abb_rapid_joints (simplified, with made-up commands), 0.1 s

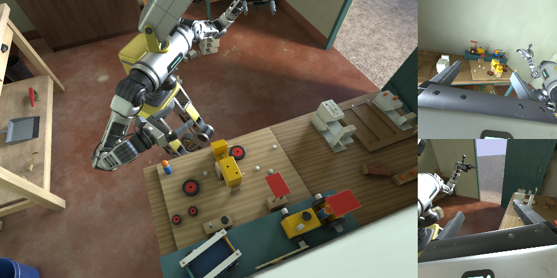R joints -15 47 53 132 -42 76 -50, 273 -247 309, 32 94 -7, 93 -30 21, 110. L joints 3 59 51 103 -44 88 -35, 332 375 371, 46 -89 -7, -89 -46 4, 110. Torso joints 370. Base. Camera 611 -617 918, -28 46 -84, 89 45 -5
T_ROB_R: MoveAbsJ [-15.4,46.6,53.0,132.4,-41.7,76.0,-50.4], v10, fine, tool0;
T_ROB_R: g_MoveTo 110.0;
T_ROB_L: MoveAbsJ [3.3,58.8,50.5,103.2,-44.1,87.9,-34.7], v10, fine, tool0;
T_ROB_L: g_MoveTo 110.0;
Set_torso [369.8];
Set_base [0.0,0.0,0.0];

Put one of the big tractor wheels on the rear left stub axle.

T_ROB_L: MoveAbsJ [3.3,58.7,50.4,103.2,-44.1,87.8,-34.7], v150, fine, tool0;
Set_base [31.3,0.0,-0.1];
